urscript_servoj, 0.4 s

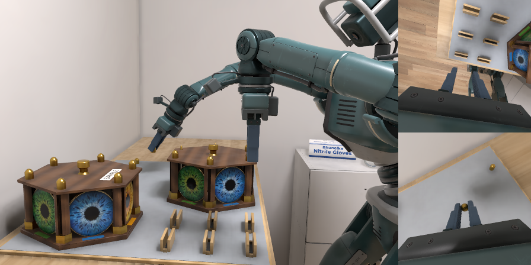R joints 108 28 -124 77 -103 56 75, 661 -230 108, 53 -18 -83, -32 -95 0, 17. L joints 106 66 -86 115 -76 104 -132, 386 288 206, 0 0 -100, -6 -100 0, 36. Torso joints 363. Base. Camera 467 1045 373, 3 -99 -17, -100 -4 1
servoj([1.8890, 0.4911, -2.1711, 1.3443, -1.7929, 0.9805, 1.3087]) # right
rq_move(216) # right
servoj([1.8424, 1.1442, -1.4987, 2.0114, -1.3286, 1.8127, -2.3000]) # left
rq_move(172) # left
set_torso([0.363])
set_base([0.000, 0.000, 0.0000])

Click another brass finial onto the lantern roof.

servoj([2.0101, 0.4231, -2.1174, 1.5737, -1.7799, 1.1490, 1.5290]) # right
rq_move(255) # right
servoj([1.8415, 1.1448, -1.4991, 2.0125, -1.3299, 1.8113, -2.3000]) # left
set_base([0.000, 0.000, -0.0001])
